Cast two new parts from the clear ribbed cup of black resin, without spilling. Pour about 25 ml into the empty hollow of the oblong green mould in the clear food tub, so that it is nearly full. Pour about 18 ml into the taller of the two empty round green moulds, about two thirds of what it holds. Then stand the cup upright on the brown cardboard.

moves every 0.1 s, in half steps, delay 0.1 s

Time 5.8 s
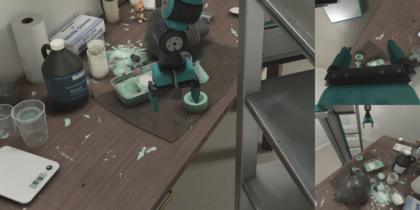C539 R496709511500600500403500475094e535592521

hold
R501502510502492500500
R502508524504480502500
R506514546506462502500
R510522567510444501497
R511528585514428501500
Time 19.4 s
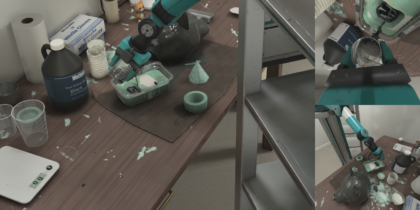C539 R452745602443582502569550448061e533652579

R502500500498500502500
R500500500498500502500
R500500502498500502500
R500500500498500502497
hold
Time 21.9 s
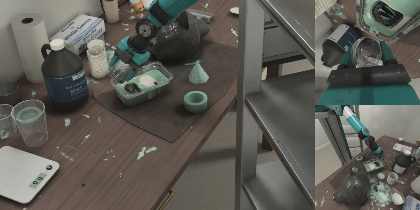C539 R452745602448585505572548450061e532651577

R500498500507500489500
R500500500505500492500
hold
hold
hold
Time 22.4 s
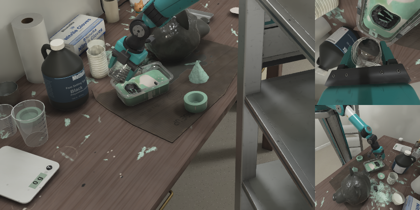C539 R452745602454588510576544452061e531652574

hold
hold
hold
hold
hold
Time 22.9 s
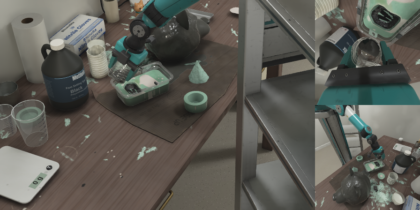C539 R452745602454588510576544452061e531652574

hold
R508498497
R518496495
R531492489
R543490486
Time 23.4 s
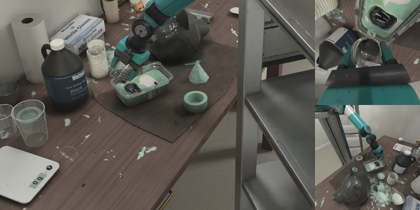C539 R454745601454588510576545452061e530649574

R559488481
R570490478
R578494476498500500500
R582500473
R580506473
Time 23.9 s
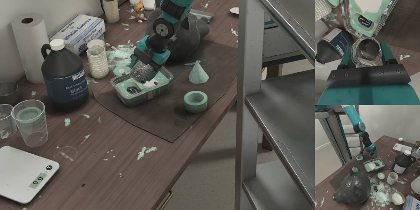C539 R472742596454588509575545452061e530632576

R580512473500500500500
R578520476
R580526473
R570528478
R563528481498500500500
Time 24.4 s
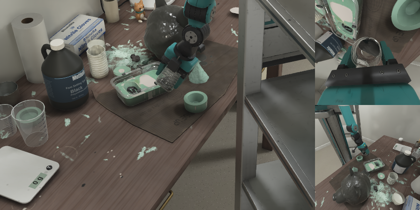C539 R490746589453588510575545452061e532626578

R549524484
R539520487
R529514490
R519510492
R510506497
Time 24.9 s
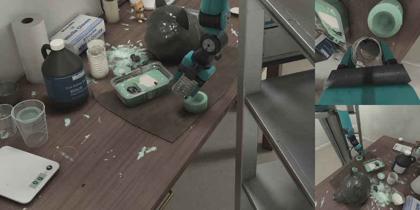C539 R504752585453588509575545451061e533630581

hold
hold
hold
hold
hold
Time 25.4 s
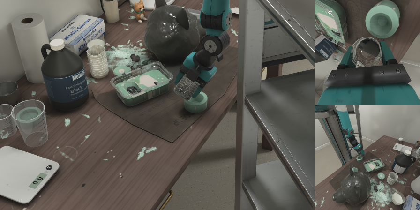C539 R504753585453588509575545451061e533631581

hold
hold
hold
R500502498498498506500
R500506498495498510500
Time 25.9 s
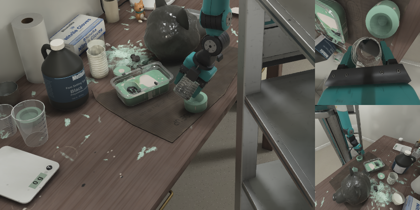C539 R504753585453588509575545451061e533631581

R502510500491500511500
R502508500491500513500
R502506500491500513500
R500506500493500511500
R500504500495500506500
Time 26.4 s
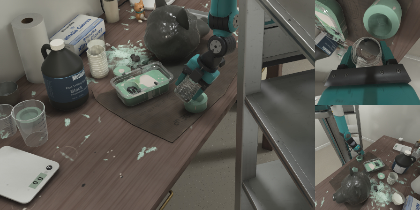C539 R505755584444583503571549449061e537636588

R500502500496500504500
hold
R500500500498500502500
R500500500498500504500
hold
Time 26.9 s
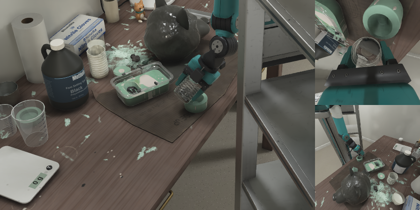C539 R504755584441581500568550447061e539639590

R500500500498500502500
R500500500498500502500
R502500500498500502500
R500500500498500502500
R500500500498500502500
